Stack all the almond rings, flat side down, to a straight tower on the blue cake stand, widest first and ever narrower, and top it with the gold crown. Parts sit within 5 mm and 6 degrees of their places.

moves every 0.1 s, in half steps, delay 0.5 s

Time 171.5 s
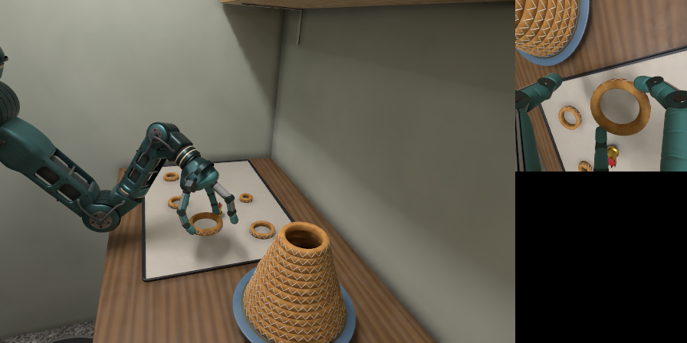C526 R481613412532593481419537546104t500434652i550529653m451529653e408618423

R568436442
R570438440
R573448439
R576456436
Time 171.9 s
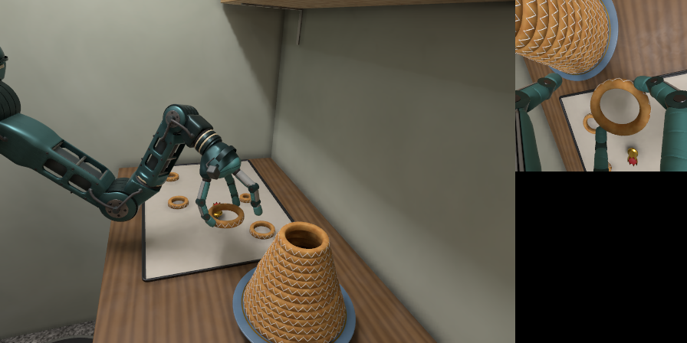C526 R496597400531593481420536547104t500434652i550529653m451529653e426601416

R577470435499498497500
R577484435
R569500444501496498500
R558508455
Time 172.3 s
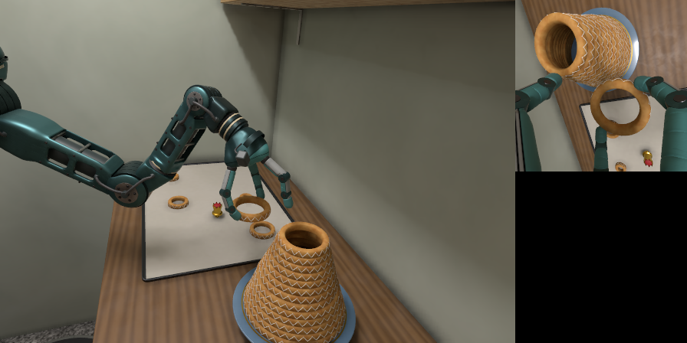C526 R510584388531593481419536547104t500434652i550529653m451529653e436584408

R538516470
R521520485499498497500
R509516495
hold
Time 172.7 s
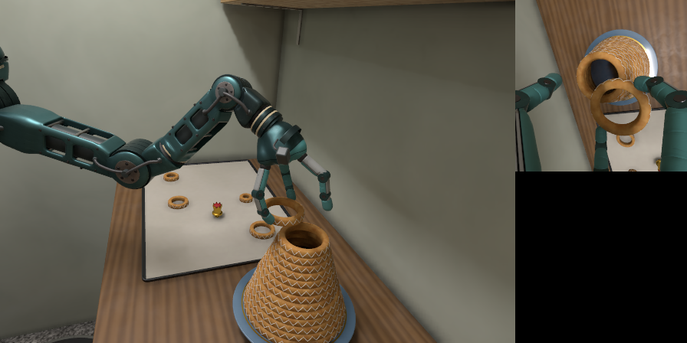C526 R526579374531593481419536546104t500434652i550529653m451529653e440567400

hold
R499500502
R499502502
R501508503
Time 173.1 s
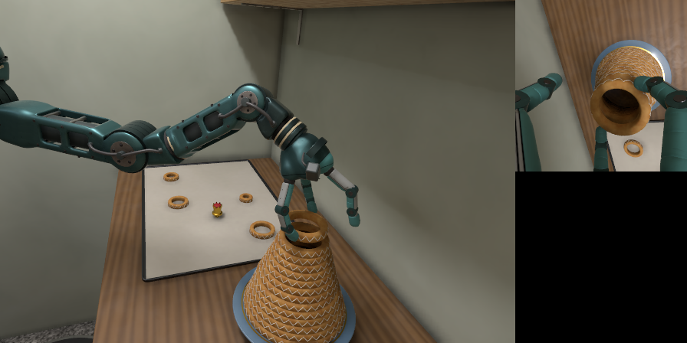C526 R533582368532593482418536545104t500434652i550529653m451529653e441562397

R501512503
R501514503
R499510502
R500506500
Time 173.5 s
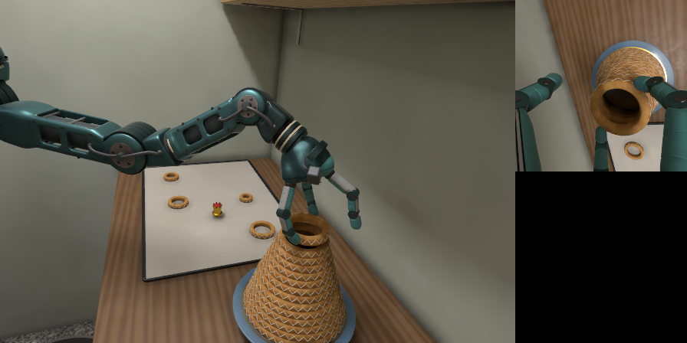C526 R533582368532593482418537545104t500434652i550529653m451529653e441562397

hold
hold
hold
Ri491495500m509495500
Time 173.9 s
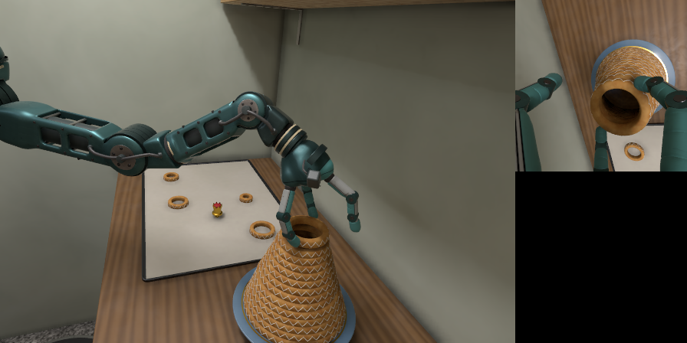C526 R533584369532593482418537545104t500434652i550529653m451529653e441563398

Ri497498500m503498500
Rt500499500i501500500m499500500
Rt500498500i501501500m499501500
Rt500497500i501501500m499501500
R499496502t500497500i502501500m498501500
R499482502t500496500i504502500m496502500
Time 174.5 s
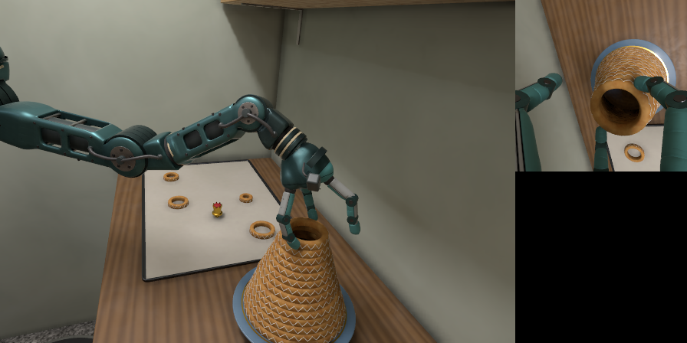C526 R534585368532593482418537545104t500434652i550529653m450529653e441564398

R498464506t500498500
R493456527t500501500i504502500m496502500
R488460554t500503500
R483480582t500504500m498501499
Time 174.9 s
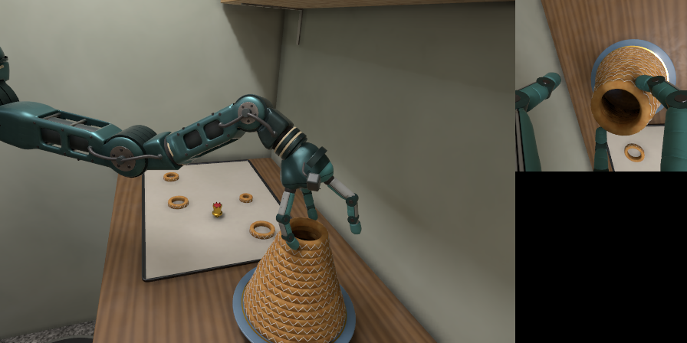C526 R534585368532593482419537545108t500432652i552530653m449530653e441564398

R481502598
R479532602i501500499
R480548596500498500500
R481562587
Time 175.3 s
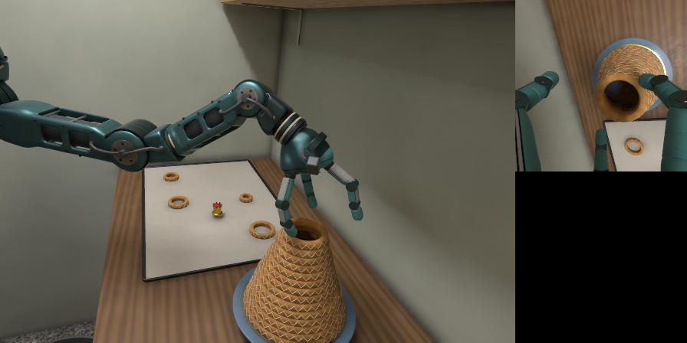C526 R532577374533593482419537545116t500431652i556532653m444532653e442561400

R482566584
R482572584500498500500
R483574582
R485576578499498502500
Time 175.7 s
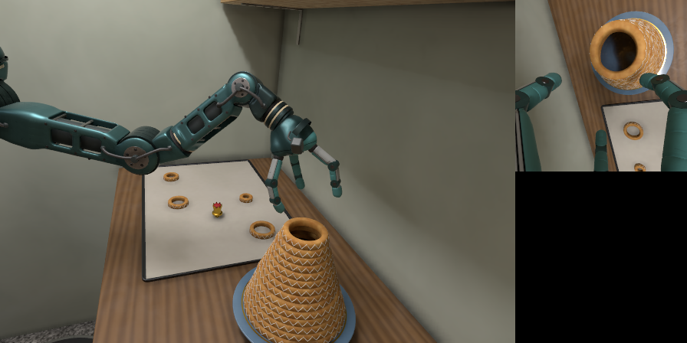C526 R528582394533593482418538544115t500434652i557533653m443533652e440572412

R485578578
R486578576500498500500
R484578576
R484576576500498500500
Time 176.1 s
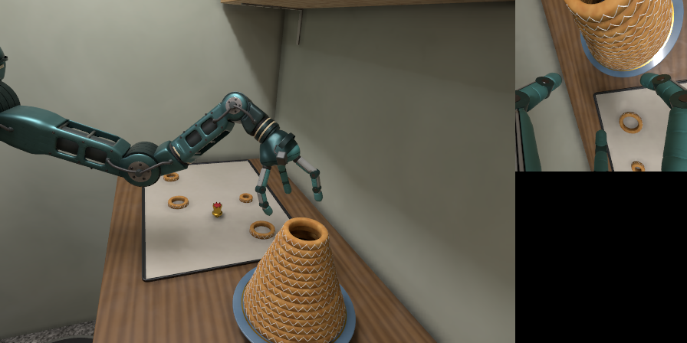C526 R525596411534593483418538543115t500434652i557533652m443533652e435585422

R485572572502498501500
R488566560
R489558547500498500500
R493544532
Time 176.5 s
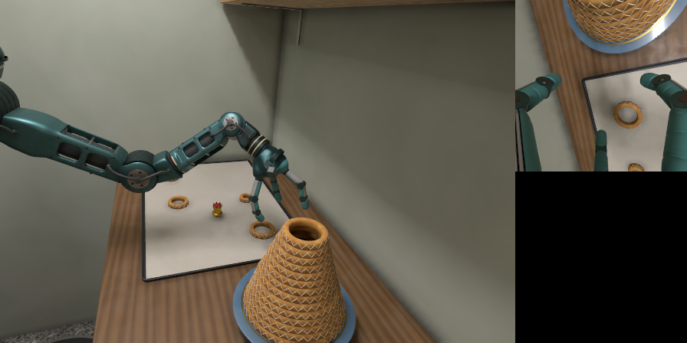C526 R521612427533593483417538542115t500434652i557533652m443533652e429593430

R497532518
R500518504
R500506500
hold
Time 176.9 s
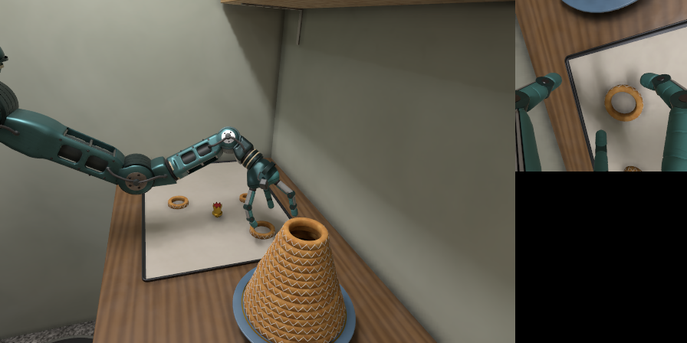C526 R519625439533593483417537542115t500434652i557533652m443533652e426597435

hold
R500510500t500503500i497498500m503498500
R498520499t500506500i495497500m505497500
R499528497
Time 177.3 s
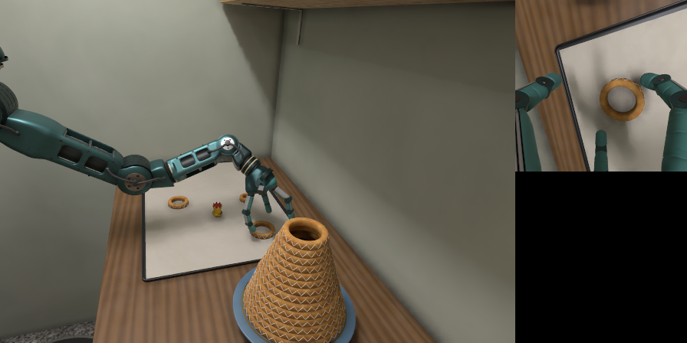C526 R518631442534593483417538541115t500434652i557533652m443533652e424598437

R501528498
R500524500t500499500
R498518499t500503500i492495500m508495500
Rt500500501i499500500m500500501
Rt500501500m499501500
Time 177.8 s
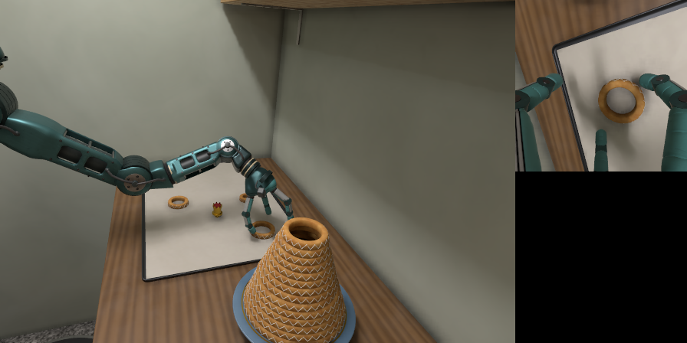C526 R518633442533593483417537541110t500436652i555532652m446531652e423599437

hold
R500500500
Ri491495500m509495500
Ri490494501m510494501
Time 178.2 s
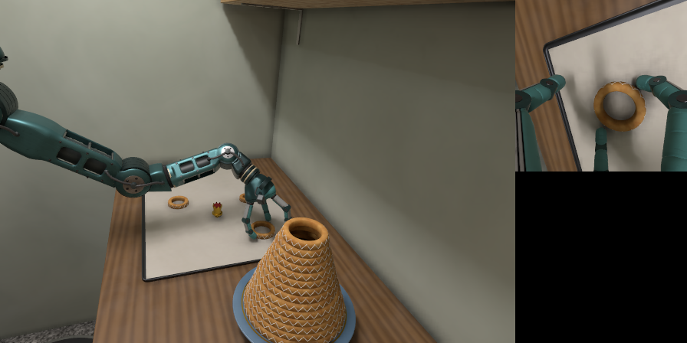C526 R518638442534593483417537541099t500440652i549528652m451528652e423600436

hold
Ri493496501m508495501
Ri492496501m509495500
Ri492495501m509495500
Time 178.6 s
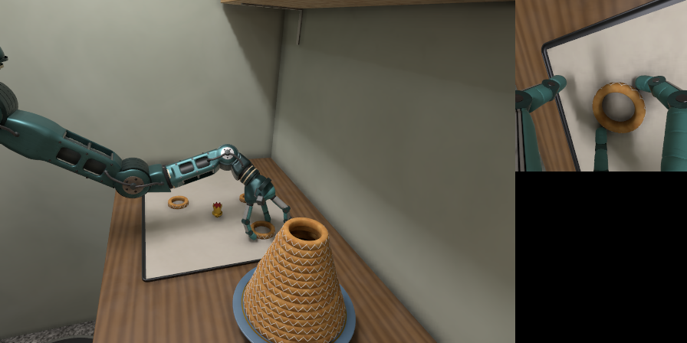C526 R518638442534593483417537541101t500440652i550529652m450529652e423600436

hold
hold
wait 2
R500482500
R502462496
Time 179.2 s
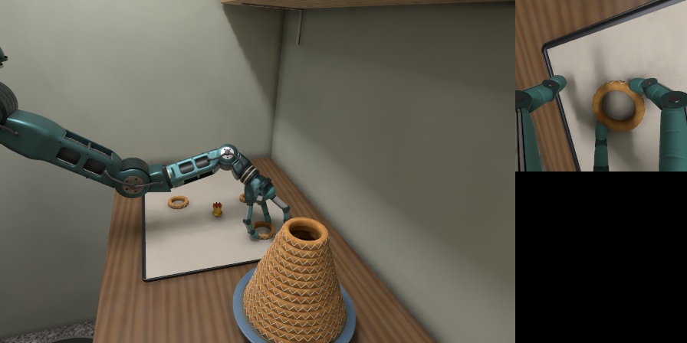C526 R518638442534593483417537541091t500440652i544525654m456525654e423600436

R504438484
R506428470
R511420448
R514418434
R516418424
R516416424
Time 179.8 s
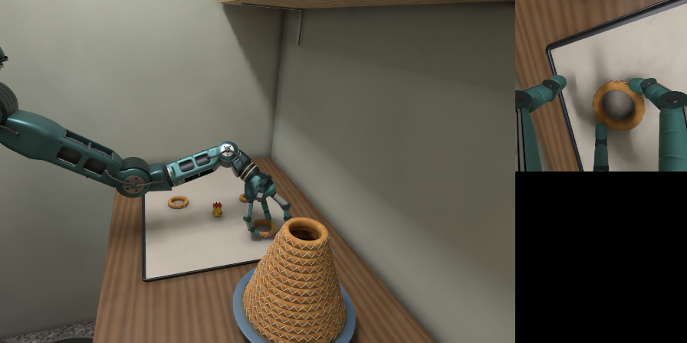C526 R518633441534593483417537541091t500440652i544525655m456525654e424599436

R514418424
R514418424
R514418424
R514418424
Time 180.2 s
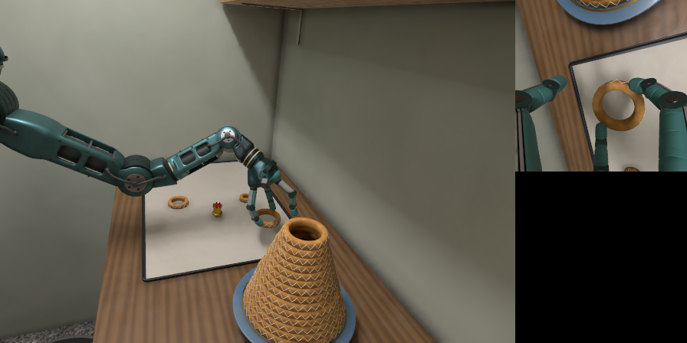C526 R520619432534593483417538541091t500440652i544525655m457525654e427596432

R515422422500502500500
R517424418
R518430414
R517436412
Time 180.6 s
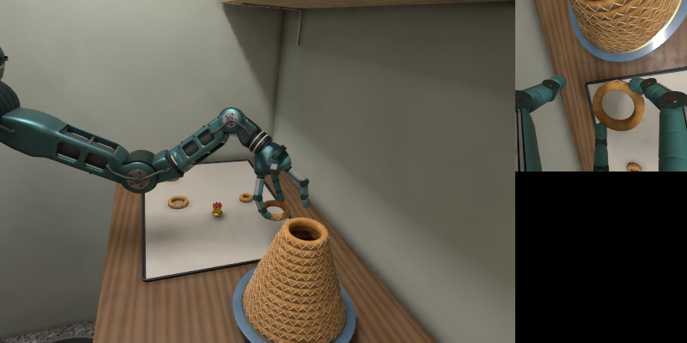C526 R524600414534593484417537541091t500440652i544525655m457525654e435586422

R518452406
R518468404
R517490412
R515504428501498498500
